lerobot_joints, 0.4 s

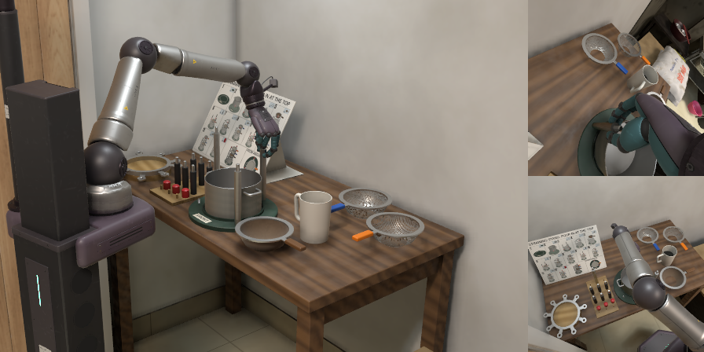R joints -25 52 -49 68 16 70 82, 640 -65 177, 4 26 -96, -11 -96 -26, 14, tips 16 31 124, 24 59 125, 6 61 126, -10 43 56, -22 42 51. Torso joints 608. Base. Camera -1103 -1335 937, 75 55 -36, 59 -81 1
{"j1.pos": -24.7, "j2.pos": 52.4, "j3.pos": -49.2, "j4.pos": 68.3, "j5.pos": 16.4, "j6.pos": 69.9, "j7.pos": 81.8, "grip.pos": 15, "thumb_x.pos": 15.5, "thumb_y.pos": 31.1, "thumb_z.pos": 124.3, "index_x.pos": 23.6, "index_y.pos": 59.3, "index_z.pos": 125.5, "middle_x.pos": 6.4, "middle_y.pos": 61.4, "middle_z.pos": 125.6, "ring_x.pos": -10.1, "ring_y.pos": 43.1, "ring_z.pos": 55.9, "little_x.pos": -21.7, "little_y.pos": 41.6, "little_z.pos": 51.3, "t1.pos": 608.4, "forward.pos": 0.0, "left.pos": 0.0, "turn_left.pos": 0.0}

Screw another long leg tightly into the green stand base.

{"j1.pos": -19.5, "j2.pos": 61.2, "j3.pos": -53.3, "j4.pos": 53.1, "j5.pos": 27.3, "j6.pos": 95.3, "j7.pos": 126.5, "grip.pos": 0, "thumb_x.pos": 16.4, "thumb_y.pos": 41.9, "thumb_z.pos": 121.2, "index_x.pos": 22.6, "index_y.pos": 53.5, "index_z.pos": 123.4, "middle_x.pos": 6.0, "middle_y.pos": 54.9, "middle_z.pos": 123.2, "ring_x.pos": -10.3, "ring_y.pos": 43.5, "ring_z.pos": 55.6, "little_x.pos": -21.2, "little_y.pos": 41.1, "little_z.pos": 51.6, "t1.pos": 608.5, "forward.pos": -0.2, "left.pos": 0.0, "turn_left.pos": 0.0}
